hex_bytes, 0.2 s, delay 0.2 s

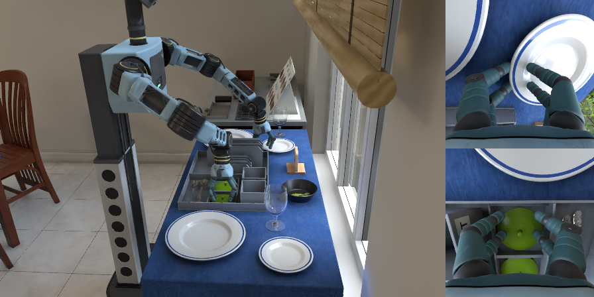R -36 796 1279, -4 97 -24, -99 -1 10, 45, tips 19 -31 132, 19 31 131, -19 31 131, -19 -31 131. L 174 813 1761, 18 98 3, 97 -18 16, 21, tips 19 18 130, 19 -20 131, -19 -18 131, -19 20 131. Base. Camera 1591, -2 42 91, 100 4 0

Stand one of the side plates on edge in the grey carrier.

89880D7118067FB83B9988008008008008008008008008008008008007FF81C785800800800FEA7FD80C81180080080080080C7F880080C80B800800800
